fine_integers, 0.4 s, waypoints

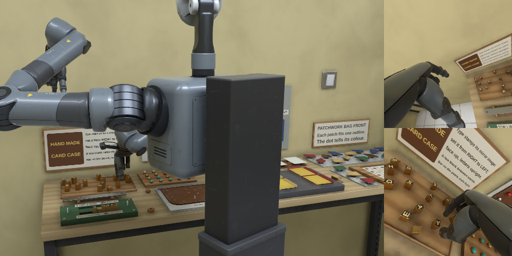R 608 -42 57, 2 0 -100, 92 -39 2, 13, tips 16 26 124, 25 67 125, 6 44 75, -13 40 67. L 570 207 414, 0 0 -100, -100 0 0, 71, tips 17 13 122, 29 -105 124, 6 -44 75, -13 -40 67. Base. Camera -787 705 578, 77 -61 -21, -62 -78 0
60800,-4224,5727,26110,17251,186,1342,1623,2552,12366,2533,6705,12487,560,4382,7462,-1308,4003,6673,56956,20726,41410,22213,-22205,-8,7085,1691,1297,12185,2896,-10496,12350,560,-4380,7526,-1311,-4034,6690,0,0,0

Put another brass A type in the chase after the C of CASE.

61130,-3450,3822,26094,17402,272,1373,1632,2492,12369,2515,6712,12484,560,4392,7444,-1312,3987,6638,56962,20730,41419,22213,-22207,-5,7065,1694,1268,12195,2906,-10499,12348,560,-4405,7553,-1294,-4035,6679,5,0,-2
